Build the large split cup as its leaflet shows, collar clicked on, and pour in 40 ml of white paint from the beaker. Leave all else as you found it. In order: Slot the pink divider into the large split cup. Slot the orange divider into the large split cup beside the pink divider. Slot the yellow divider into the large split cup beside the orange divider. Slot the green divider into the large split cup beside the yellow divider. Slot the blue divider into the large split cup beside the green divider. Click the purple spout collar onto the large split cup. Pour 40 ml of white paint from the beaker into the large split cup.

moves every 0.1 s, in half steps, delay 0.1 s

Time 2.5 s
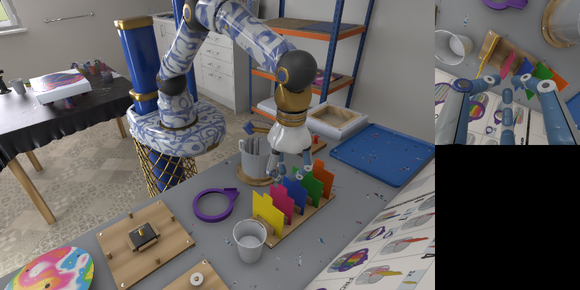C535 R536601363500600500580500560017t500480645i513507644m488507644e493519429

R499524498t500501502i501501503m499500503
R499534498t500504501i497499501m503498501
R497536499500502500500t500505500i495497500m505497500
R497524499t500506500i495497500m505497500
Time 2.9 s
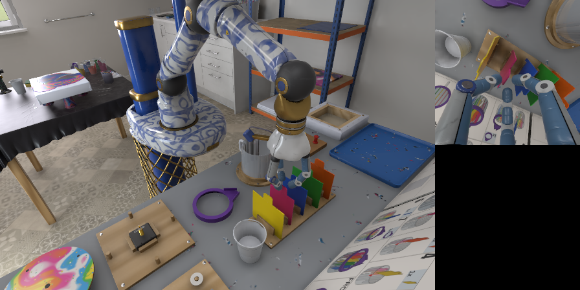C535 R535607363500600500580500560018t500481647i514508647m486508647e493520428

Rt500506500i495497500m505497500
R500502500t500506500i495497500m505497500
Rt500506500i495497500m505497500
Rt500502500i495497500
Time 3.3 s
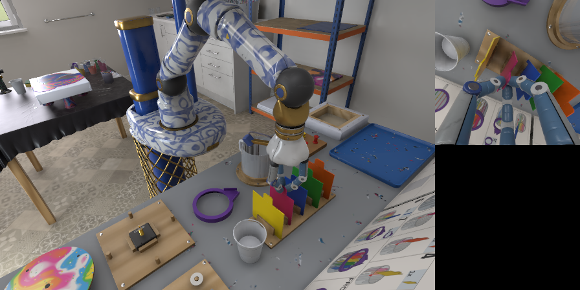C535 R535609363500600500580500560005t500488647i508505647m492505647e493521427

Rt500509495i489493493m511493493
Rt500519488i477486481m524486481
Rt500528480i468481468m533481467
R500488500i469481468
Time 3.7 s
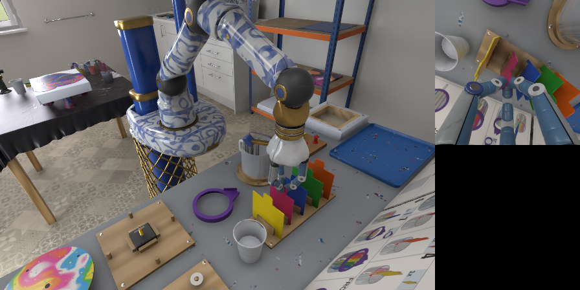C535 R535609363500600500580500560000t500491646i505503646m494503646e493521427

R500468500t500527481i468481469m533481468
R500446500
R500430500
R501418502
